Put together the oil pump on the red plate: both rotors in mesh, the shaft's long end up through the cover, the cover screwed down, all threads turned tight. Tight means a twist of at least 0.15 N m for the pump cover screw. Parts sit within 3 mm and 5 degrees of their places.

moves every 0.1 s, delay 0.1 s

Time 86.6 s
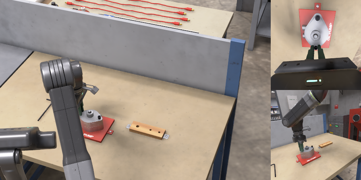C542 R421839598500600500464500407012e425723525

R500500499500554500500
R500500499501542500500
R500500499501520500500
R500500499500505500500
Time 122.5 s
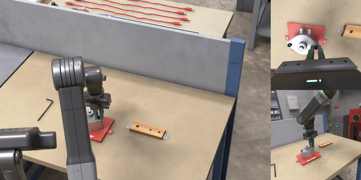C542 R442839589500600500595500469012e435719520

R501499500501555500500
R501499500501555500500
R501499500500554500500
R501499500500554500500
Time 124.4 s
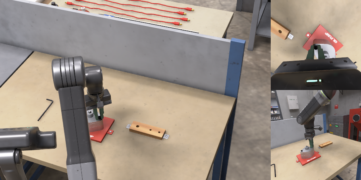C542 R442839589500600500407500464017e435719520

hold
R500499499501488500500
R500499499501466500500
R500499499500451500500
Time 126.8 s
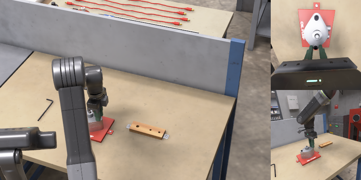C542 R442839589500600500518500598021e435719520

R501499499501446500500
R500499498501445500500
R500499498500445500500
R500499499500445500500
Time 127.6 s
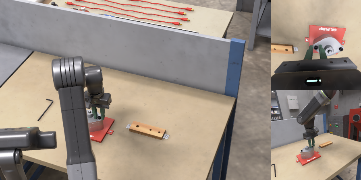C542 R442839589500600500401500517021e435718520

hold
R501499498500500500479
hold
R500499499
hold
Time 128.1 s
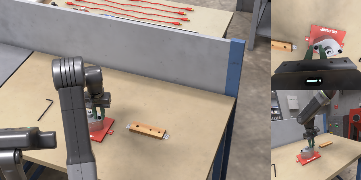C542 R443839589500600500401501512021e435719520

hold
hold
hold
hold
R501499499500512500500
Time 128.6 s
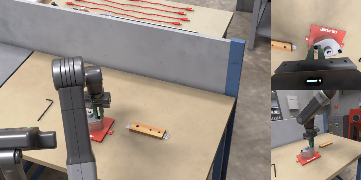C542 R442839589501600500401501512012e435719520

R501499499500534500500
R501499499501550500500
R500499499501554500500
R500499499500554500500
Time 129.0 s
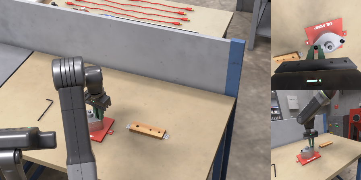C542 R442839589500600500422500562012e435719520

R500499499500555500500
R500499499500555500500
R500499499500555500500
R500499499501555500500
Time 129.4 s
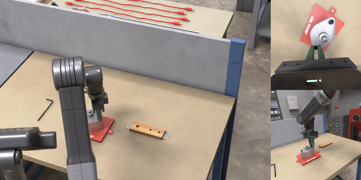C542 R442839589500600499492501600012e435719520

R500499499501554500500
R500499499500554500500
R500499499500555500500
R500499500500555500500
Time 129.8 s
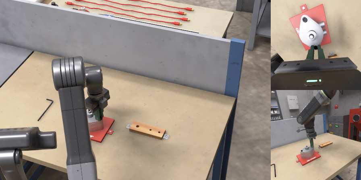C542 R442839589500600500568500573012e435718520

R500499500500554500500
R500499500501554500500
R501499500501555500500
R501499500500555500500
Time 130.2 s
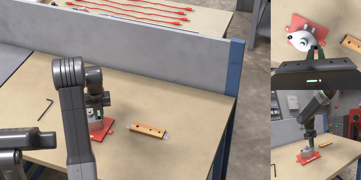C542 R442839589500600500600500499012e435719520

R501499500500555500500
R501499500501555500500
R501499500501554499500
R501499500500554499500
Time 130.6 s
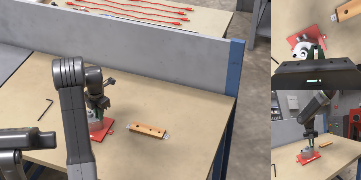C542 R442839589500600500567500426012e435719520

R501499499500555500500
R501499499501555500500
R501499499501555500500
R501499499501555500500
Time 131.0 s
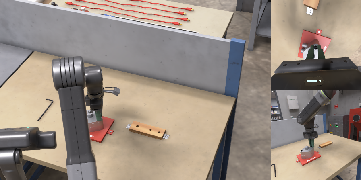C542 R442839589500600500491500400012e435719520

R501499499500554499500
R501499499500554499500
R501499499500555500500
R501499499501543500500
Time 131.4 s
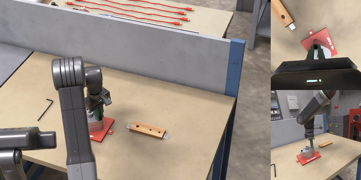C542 R442839589500600499420500439012e435719520

R501499499501520500500
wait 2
R501499499500500500510
R501499499500500500509
hold
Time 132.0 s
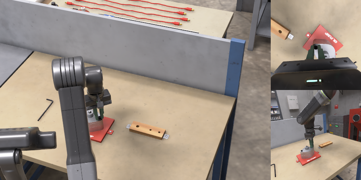C542 R442839589500600500407500464012e435719520

hold
hold
hold
R500499498500496500500
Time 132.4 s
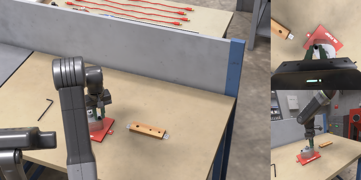C542 R443839589500600500407500464021e435719520

R500499498500477500500
R500499499500457500500
R500499499500447500500
R500499499500445500500
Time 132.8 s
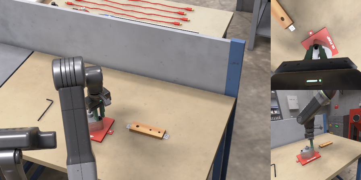C542 R442839589500600500431500428021e435719520

R500499498500445500500
R500499498500446500500
R500499499500446500500
R501499499500445500500
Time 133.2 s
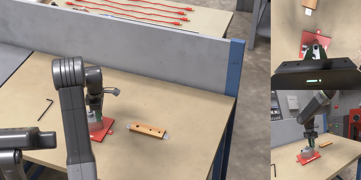C542 R442839589500600500506500400021e435719520

R501499499500445500500
R500499498500446501500
R500499498500446501500
R501499499500445500500
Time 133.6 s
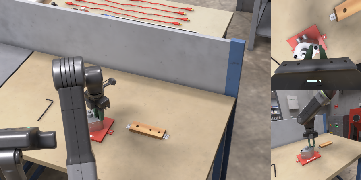C542 R442839589500600500578500437021e435719520

R501499499500445500500
R500499499500445500500
R500499499500445500500
R500499499500446500500
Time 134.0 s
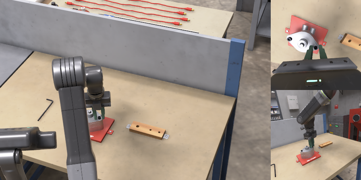C542 R442839589500600500599500515021e435719520

R500499498500446500500
R500499498500445500500
R500499499500445500500
R500499499500446500500
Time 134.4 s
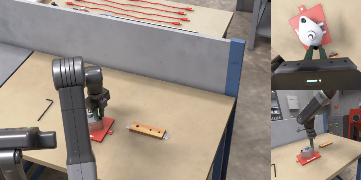C542 R442839589500600499556500583021e435719520

R501499499501446500500
R501499499501445500500
R500499498500445500500
R500499498500445500500
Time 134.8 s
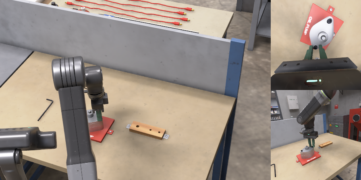C542 R442839589500600500477500597021e435718520

R500499499500445500500
R501499499500446500500
R500499499500446500500
R500499498500449500500
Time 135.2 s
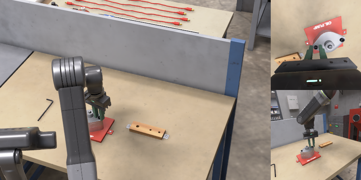C542 R442839589500600500413500549021e435719520

R500499498500468500500
R501499499500489500500
hold
R500499499500500500479
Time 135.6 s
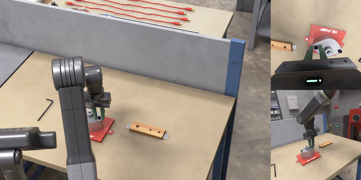C542 R442839589501600500401501512021e435719520

hold
hold
hold
hold
hold
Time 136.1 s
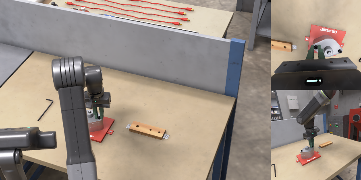C542 R442839589501600500401501512012e435719520

R501499499500504500500
R501499499501523500500
R501499499501544500500
R500499499500553500500
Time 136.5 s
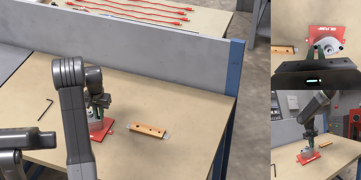C542 R442839589500600500407500535012e435719520

R500499499500554500500
R500500499500554500500
R500500499501555500500
R500500499501555500500
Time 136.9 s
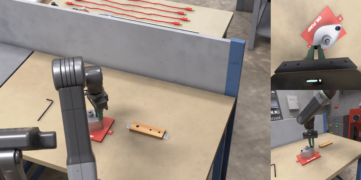C542 R442839589500600500462500593012e435719520

R500500499500554500500
R500500499500554500500
R500500499500555500500
R500499499500555500500
